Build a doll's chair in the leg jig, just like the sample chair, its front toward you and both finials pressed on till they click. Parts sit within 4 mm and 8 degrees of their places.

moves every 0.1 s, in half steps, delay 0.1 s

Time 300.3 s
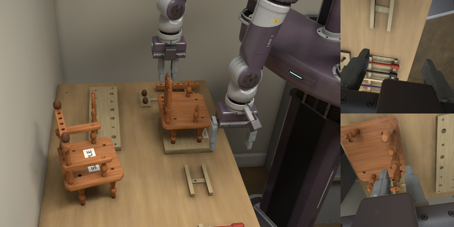C538 R506670517500600500401500486027e534551531 L552684456500600500599500514090e574560461

R497434502500500500504
R486458503
R460490506
R432520510
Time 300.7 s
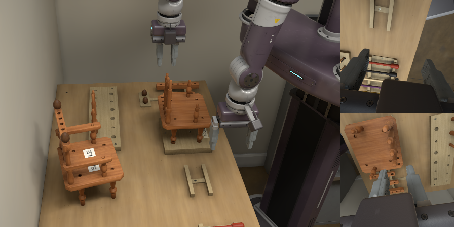C538 R504659518500600500401499486031e541544535 L552684456500600500599500514090e573560461

R409540514
R397548516
R393550518
R391552517
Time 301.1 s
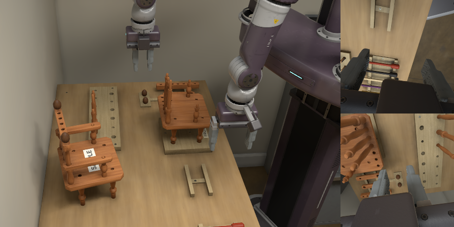C538 R485667521501600500401501486031e528553535 L552684456500600500599500514090e573560461

R391552517
R389552518
R398550518
R412544514
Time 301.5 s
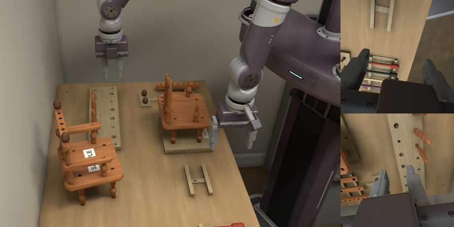C538 R462678525501600500401501486031e512570536 L552684456500600500599500514090e574560461

R432532510
R454520507
R475510505
R491504500
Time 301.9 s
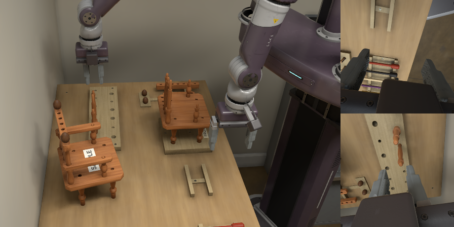C538 R449685527501600500401501486031e504585538 L552684456500600500599500514090e574560461

hold
hold
hold
R502518499
R502538499
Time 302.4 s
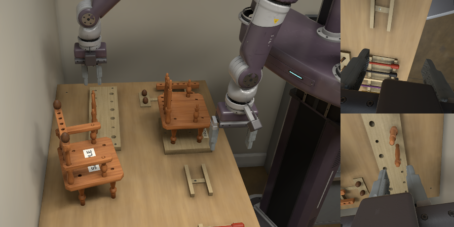C538 R448685527500600500401500486031e504587538 L552684456500600500599500514090e574560461

R502550499
R502552499
R503544501
R503534501
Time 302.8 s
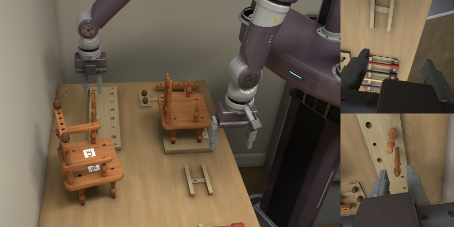C538 R448695527500600500401500486031e502595538 L552684456500600500599500514090e574560461

R504520500
R502508499498500501469
hold
hold
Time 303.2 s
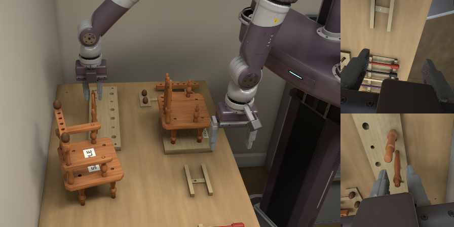C538 R448701527500600500401500486020e501599538 L552684456500600500599500514090e574560461

hold
R504494500
R504476500
R506454499
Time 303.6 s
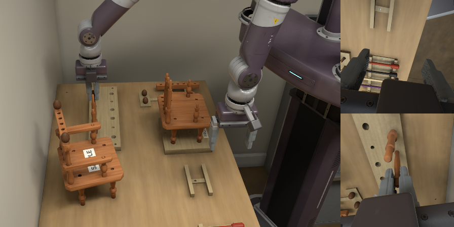C538 R448700527500600499401500486011e501599538 L552684456500600500599500514090e574560461

R514432497
R531424494502500499500
R560424489
R590434485
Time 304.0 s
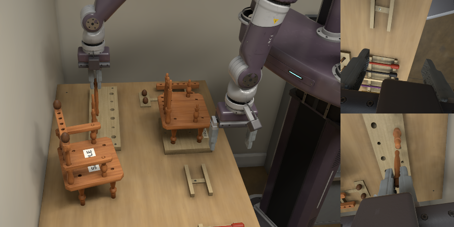C538 R451687527499600500401499486011e504587538 L552684456500600500599500514090e574560461

R605436483
R609438483
R612440484
R616444486
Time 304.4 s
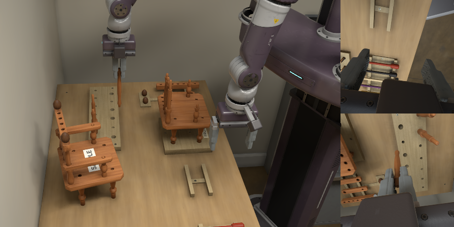C538 R472674523499600500401499486011e516566536 L552684456500600500599500514090e574560461

R618456494
R617472501
R604490506
R585502510
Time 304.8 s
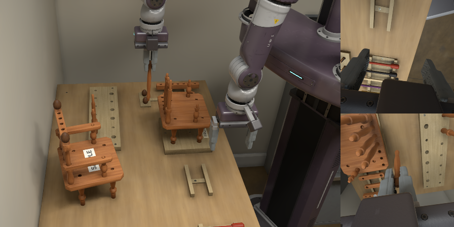C538 R495666522499600500401499486011e531551535 L552684456500600500599500514090e573560461

R555514508
R531518506
R514514501
hold
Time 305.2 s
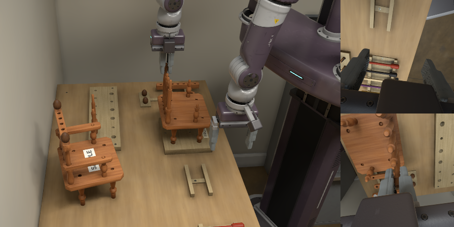C538 R505669523500600500401500486011e535549535 L552684456500600500599500514090e573560461

hold
hold
R503500501
R501504502
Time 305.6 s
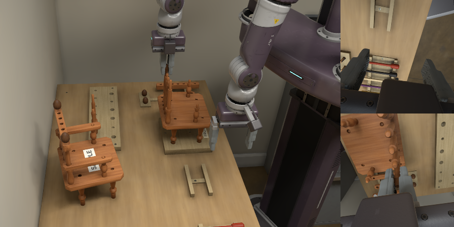C538 R506670523500600500401500486011e535550535 L552684456500600500599500514090e574560461

R501508502
R501508502
R503508501
R503506501
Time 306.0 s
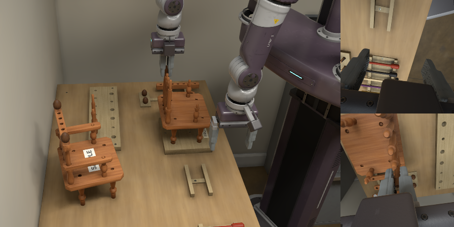C538 R505672523500600500401500486011e534551535 L552684456500600500599500514090e573560461

R503504501
R503504501
R503506501
R502508499
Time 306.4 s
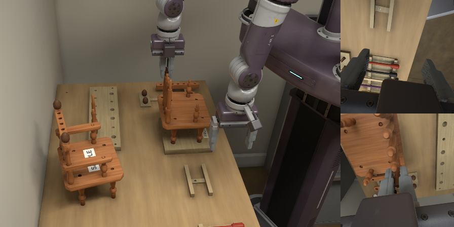C538 R505673523500600500401500486011e533552534 L552684456500600500599500514090e574560461

R502508499
hold
hold
hold
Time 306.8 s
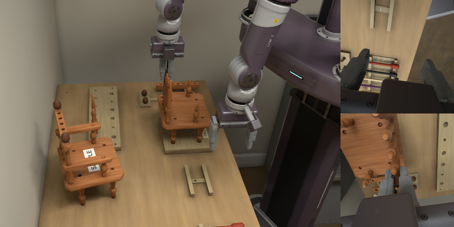C538 R505675523500600500401500486011e532553534 L552684456500600500599500514090e574560461

R503498501500500500516
hold
hold
hold
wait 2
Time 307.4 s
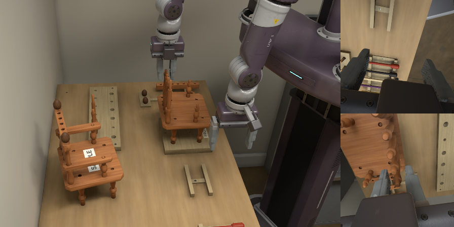C538 R505675523500600500401500486027e532553534 L552684456500600500599500514090e573560461

R503486501
R503466501
R503444501
R503428501
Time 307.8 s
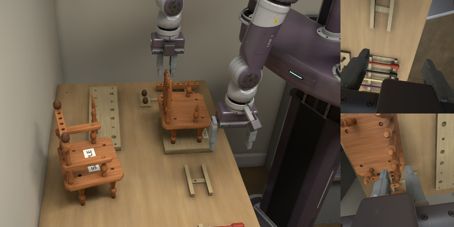C538 R505670523500600500401500486027e534551535 L552684456500600500599500514090e573560461

R496432497500500500504
R487454493500500500500
R466488484
R438520475
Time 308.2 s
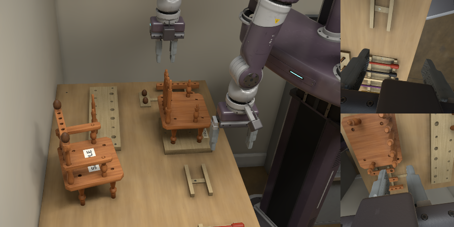C538 R503658522500600500401500486031e541544538 L552684456500600500599500514090e573560461

R418540468
R404550464
R401552461
R400552459
